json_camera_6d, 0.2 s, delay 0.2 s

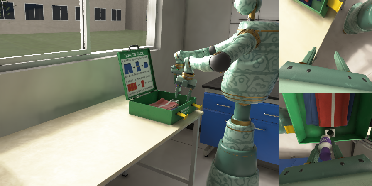R 304 -79 2115, -2 97 26, -90 -13 42, 39. L 250 26 1589, -20 93 32, 92 29 -28, 60. Base. Camera 684, 3 -96 -27
{"right": {"position": [0.304, -0.079, 2.115], "rotation": [-0.442, 0.225, -0.868, -0.897, -0.135, 0.422], "gripper": 0.039}, "left": {"position": [0.250, 0.026, 1.589], "rotation": [0.349, -0.244, 0.905, 0.916, 0.290, -0.276], "gripper": 0.060}, "base": [0.000, 0.000, 0.000]}

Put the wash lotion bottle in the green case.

{"right": {"position": [0.285, -0.063, 2.131], "rotation": [-0.541, 0.209, -0.815, -0.841, -0.156, 0.518], "gripper": 0.029}, "left": {"position": [0.250, 0.026, 1.589], "rotation": [0.349, -0.244, 0.905, 0.916, 0.290, -0.275], "gripper": 0.060}, "base": [0.000, 0.000, 0.000]}
